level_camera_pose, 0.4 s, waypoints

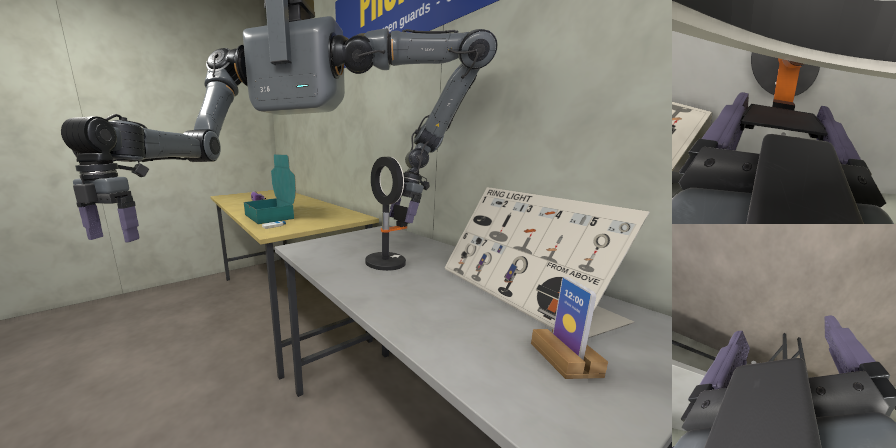R -494 175 639, 0 100 0, -96 0 27, 94. L 223 256 1054, -27 95 -13, -44 0 90, 82. Base. Camera 417, -1 25 97, 100 3 0
R376544410500600500404500527094 L556564514473595487456500590082 B500500500

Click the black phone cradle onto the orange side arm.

L556566513473595487456500590073
